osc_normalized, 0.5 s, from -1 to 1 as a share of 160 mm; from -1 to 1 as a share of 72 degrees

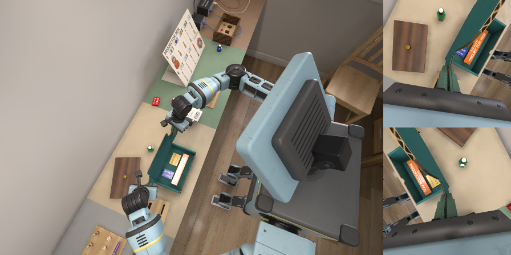R 512 -58 190, 10 33 -94, 96 -29 1, 3. L 511 230 190, 9 -32 -94, -96 -28 0, 2. Base. Camera 324 229 1098, 11 -36 -93, -93 -37 3

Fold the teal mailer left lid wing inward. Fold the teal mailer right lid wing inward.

[-0.071, 0.037, 0.000, 0.002, -0.002, -0.280, 0.92, -0.068, -0.036, 0.000, -0.002, -0.006, 0.278, 0.93, 0.000, 0.000, 0.000]
